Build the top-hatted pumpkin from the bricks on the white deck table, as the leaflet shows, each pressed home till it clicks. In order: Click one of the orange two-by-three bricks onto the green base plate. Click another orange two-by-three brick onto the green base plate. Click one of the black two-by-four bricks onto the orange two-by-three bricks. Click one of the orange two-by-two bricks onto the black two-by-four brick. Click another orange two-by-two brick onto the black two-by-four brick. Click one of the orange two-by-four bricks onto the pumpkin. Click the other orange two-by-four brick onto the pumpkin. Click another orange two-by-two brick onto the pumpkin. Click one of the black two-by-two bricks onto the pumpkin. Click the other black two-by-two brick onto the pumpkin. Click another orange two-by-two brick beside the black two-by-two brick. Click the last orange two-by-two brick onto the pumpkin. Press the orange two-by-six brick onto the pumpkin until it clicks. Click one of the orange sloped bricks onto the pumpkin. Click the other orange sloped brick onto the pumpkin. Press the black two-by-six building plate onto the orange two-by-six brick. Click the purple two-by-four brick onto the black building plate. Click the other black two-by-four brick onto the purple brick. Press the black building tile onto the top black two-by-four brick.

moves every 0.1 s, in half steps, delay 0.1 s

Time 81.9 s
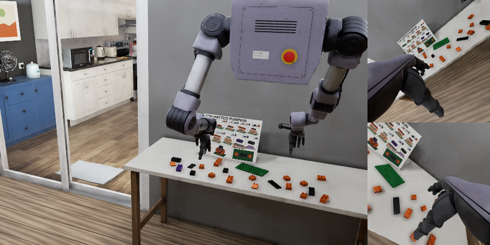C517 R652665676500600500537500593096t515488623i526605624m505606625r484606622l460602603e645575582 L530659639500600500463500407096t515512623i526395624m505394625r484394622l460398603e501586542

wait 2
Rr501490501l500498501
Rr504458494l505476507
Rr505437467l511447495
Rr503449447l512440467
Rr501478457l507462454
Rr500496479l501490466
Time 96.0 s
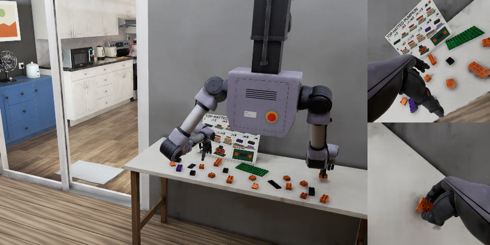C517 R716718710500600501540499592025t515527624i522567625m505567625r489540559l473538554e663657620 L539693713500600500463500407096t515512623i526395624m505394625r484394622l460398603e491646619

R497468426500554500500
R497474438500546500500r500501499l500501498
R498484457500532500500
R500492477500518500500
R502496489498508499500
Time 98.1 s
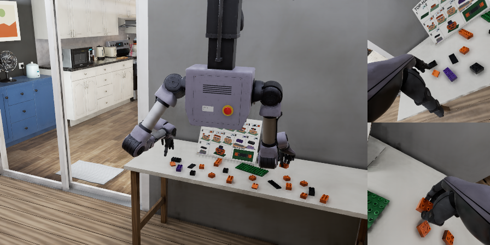C517 R655709727500600500570499572025t515527624i522567625m505567625r488542556l472539551e605662635 L478693728500600500474500403096t515512623i526395624m505394625r484394622l460398603e441646629

B505559519
B504552517
B504545514
B503535511
B502526508
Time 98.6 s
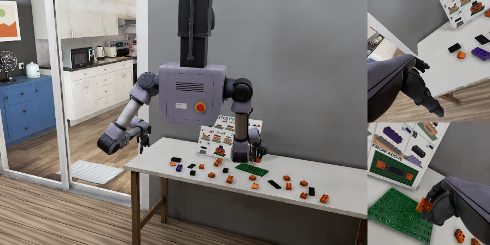C517 R619710744500600501565500576025t515527624i522567625m505567625r488542556l472539551e576662649 L442692734500600500480500402096t515512623i526395624m505394625r484394622l460398603e412646632

L503502499 B501515505
hold
hold
hold
hold
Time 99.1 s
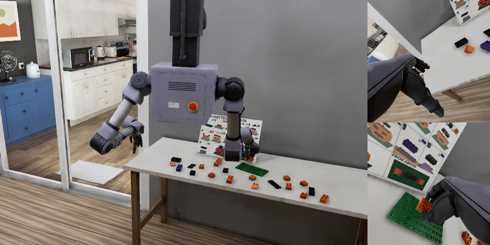C517 R611709748500600501563499577025t515527624i522567625m505567625r488542556l472539551e568662652 L434693735500600500482500402096t515512623i526395624m505394625r484394622l460398603e406646633

hold
hold
hold
R500512500
R497526501502500501500
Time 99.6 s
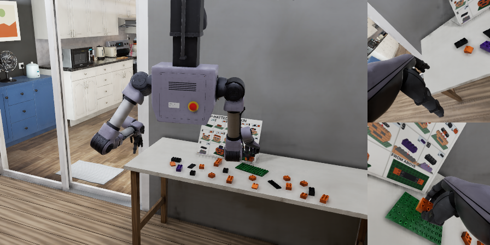C517 R611709748500600501563499577025t515527624i522567625m505567625r488542556l472539551e569662652 L434693735500600500482500402096t515512623i526395624m505394625r484394622l460398603e406646633

R497538501503500502500
R497544501
R500536500502500501500
R499522502
R500510500
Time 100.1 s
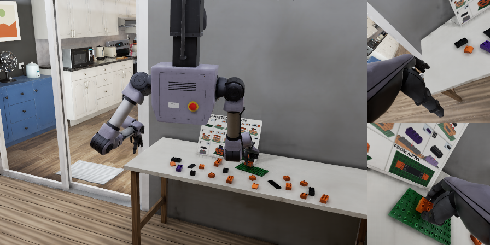C517 R611719748499600502563499577025t515527624i522567625m505567625r488542556l472539551e568662652 L434693735500600500482500402096t515512623i526395624m505394625r484394622l460398603e406646633

hold
hold
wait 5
R500508500
R502516501
R500516500
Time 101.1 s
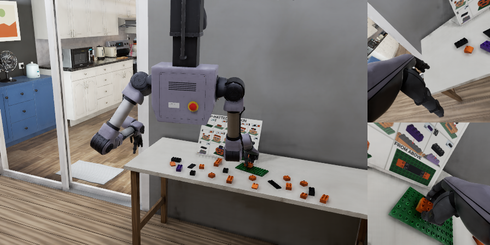C517 R611720748499600502563499577025t515527624i522567625m505567625r488542556l472539551e568662652 L434693735500600500482500402096t515512623i526395624m505394625r484394622l460398603e406646633

R501512498
R499514495
R498520492497500501500
R497526489t506533487m500485494r500501499l500501499
R496528488
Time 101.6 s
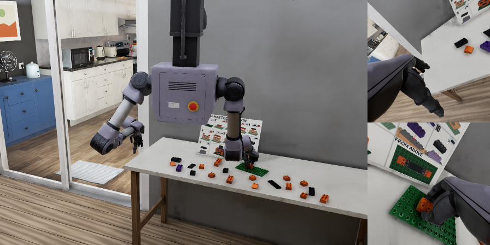C517 R611723748499600503563499577025t515526624i522567625m505567624r488542556l472539551e568662652 L434693735500600500482500402096t515512623i526395624m505394625r484394622l460398603e406646633

R496524488
Rt503533487m500484494
hold
hold
R499512495t502517495i499491497m500492497
R501502498500500500500t501500500i500499500m500499500
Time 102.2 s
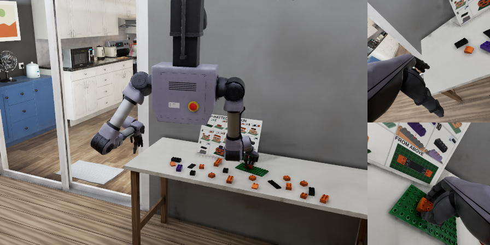C517 R611724748499600502563499577025t515527624i522567625m505567624r488543555l472540550e568662653 L434693735500600500482500402096t515512623i526395624m505394625r484394622l460398603e406646633

R500500500t501500500i500501500m500501500
R500500500501500498500t501500500
Rt500500499i500501500m500501500
Ri500501500m500501500
Rt500496500i500505500m500505500r500500501
Rt500492501i501508500m500508500r500498505l500499504
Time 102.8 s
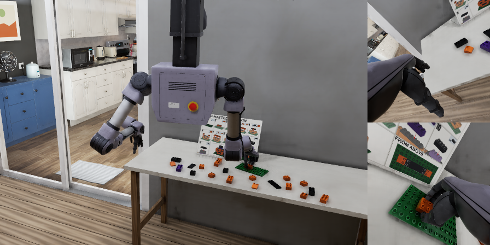C517 R611723748499600503563499577031t515523623i522569625m505569625r488543555l472540550e568662653 L434693735500600500482500402096t515512623i526395624m505394625r484394622l460398603e406646633

Rr500499505l500499505
Rt500497500i500503500m500503500r500499505l500499505
Rr500499505l500499504
Rt500501500r500499505l500499504
Rr500499504l500499503
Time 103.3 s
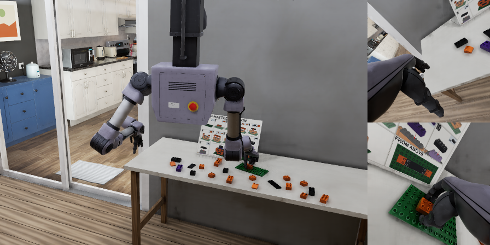C517 R611723748499600503563498577044t515517624i523576625m505577625r489541562l473539556e568662653 L434693735500600500482500402096t515512623i526395624m505394625r484394622l460398603e406646633

hold
hold
R500488500
R502476497500502500500
R512468484500508500500
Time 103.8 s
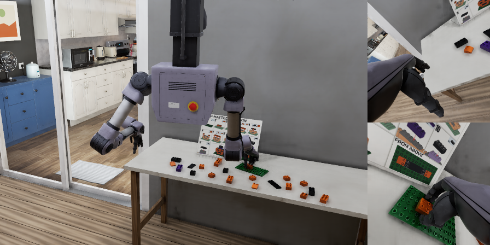C517 R611722748499600503563498577044t515517624i523576625m505576625r489540566l473538559e568662653 L434693735500600500482500402096t515512623i526395624m505394625r484394622l460398603e406646633

R523466469500518500500
R541472447499530502500
R557484427499540502500
R569494411499548502500
R574498404497552501500
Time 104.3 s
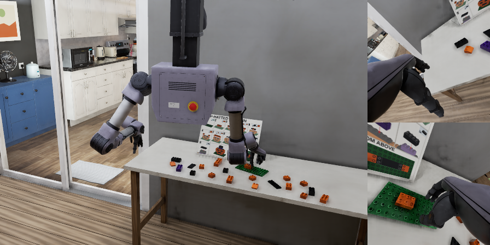C517 R621715735499600503581499559044t515517624i523576625m505576625r489540566l473538559e573663644 L434693735500600500482500402096t515512623i526395624m505394625r484394622l460398603e406646633

R576500403498554499500
R575500405498554499500
R577500402497554501500
R576500403497554501500
R575500405498552499500
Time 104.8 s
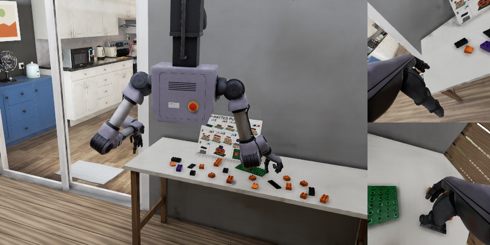C517 R641715708499600502599500512044t515517624i523576625m505576625r489540566l473538559e586659628 L434693735500600500482500402096t515512623i526395624m505394625r484394622l460398603e405646633

R568500413498550499500
R560500424497542501500
R547500442497532501500
R531500460498522499500
R516500477498514499500
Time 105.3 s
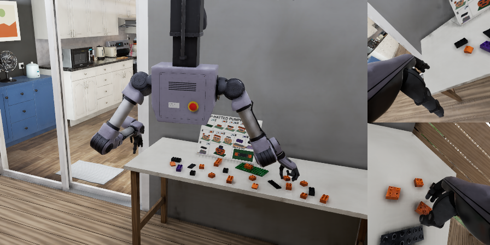C517 R657715688500600501597500474044t515517624i523576625m505576625r489540566l473538559e601652619 L434693735500600500482500402096t515512623i526395624m505394625r484394622l460398603e405646633

R506502490
hold
hold
hold
R500512500499500502500
R502526501
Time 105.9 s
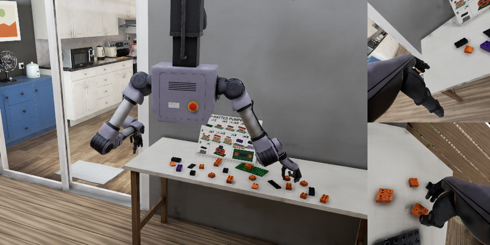C517 R658715686501600501595500470044t515517624i523576625m505576625r489540566l473538559e603651618 L434693735500600500482500402096t515512623i526395624m505394625r484394622l460398603e406646633

R501534503
R499536502t500501500i500498500m500499500
R498530499t500505500i500495500m500496500
R498524499t500508500i499492500m500492500
R501512498t500511500i499490500m500490500
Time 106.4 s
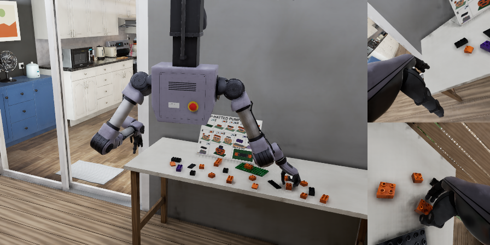C517 R658723686500600500595501470041t515519624i523574625m505575625r489540566l473538559e599653622 L434693735500600500482500402096t515512623i526395624m505394625r484394622l460398603e406646633

Rt500510500i499490500m500489500
Rt500498500i500499500m500499500
Rt501512497i500494498m500496498r500500499l500500499
Rt502526491i499489496m500491495r500500497l500500497
Rt504536486i499483494m500486494
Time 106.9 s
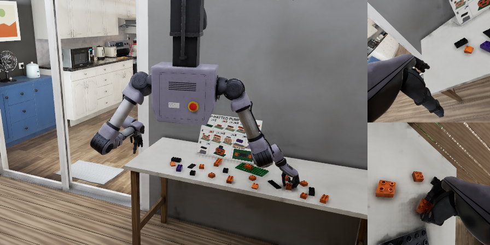C517 R658725686500600500595500470029t515524625i522567626m505567625r489540566l473538559e599654622 L434693735500600500482500402096t515512623i526395624m505394625r484394622l460398603e406646633

R499498502t504534487m500486494r500500497
R498490503500498500500t504534487i498481494m500484494r500500497l500500498
R494482510500494500500l500500498
R483474525500482500500r500500497l500500498
R469470544500470500500l500501498
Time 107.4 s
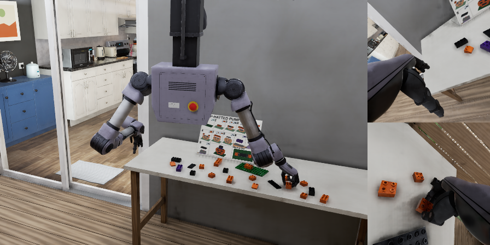C517 R657723687500600500596500472026t514526624i522567625m505567625r489540561l473538555e599653622 L434693735500600500482500402096t515512623i526395624m505394625r484394622l460398603e406646633

R453474567500456500500r500501497l500501498
R440482585499446502500
R431484596499440502500t505534486r500501498l500501498
R433486597502440501500
R433488597502438501500
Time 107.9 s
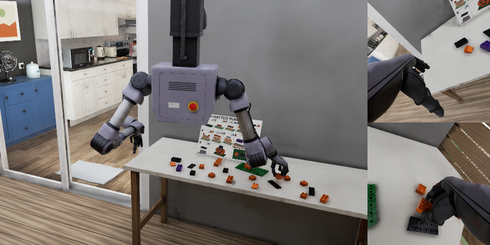C517 R644716706499600499599501514026t514526624i522566626m505567625r488541557l473539552e591658626 L434693735500600500482500402096t515512623i526395624m505394625r484394622l460398603e406646633

R431490596502438501500r500501499l500501499
R431492596502440501500
R438496589502446501500
R450502572502454501500
R461508558502462501500
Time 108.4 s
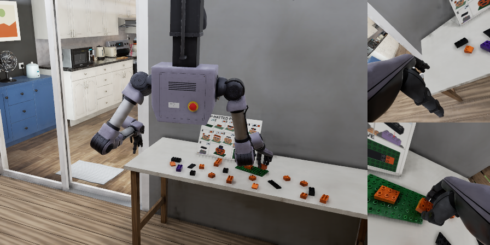C517 R627714732499600499577501564025t515527624i522567626m505567625r488542556l472540551e580662639 L434693735500600500482500402096t515512623i526395624m505394625r484394622l460398603e406646633

R475512534502476501500
R488512516502488501500
hold
R500502500
hold
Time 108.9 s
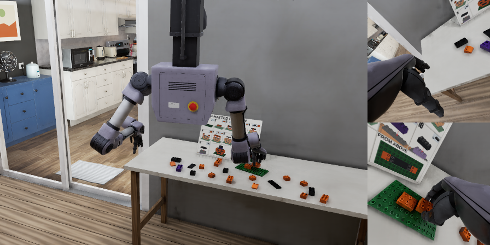C517 R621716741499600500562501578025t515527624i522567626m505567625r488542556l472540551e577662645 L434693735500600500482500402096t515512623i526395624m505394625r484394622l460398603e406646633

hold
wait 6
Rt506533487m500483493r500501500
hold
hold
R500516500
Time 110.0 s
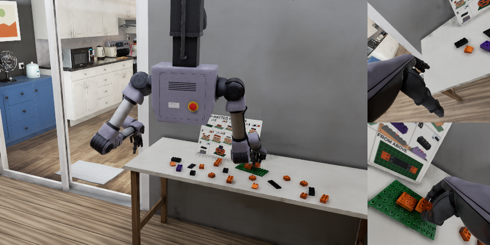C517 R621716740499600500563501578025t516526624i522567626m505567625r488543556l472540551e577662645 L434693735500600500482500402096t515512623i526395624m505394625r484394622l460398603e406646633

R500528500503502499500
R497526501
R495516501
R496508502
R499504502
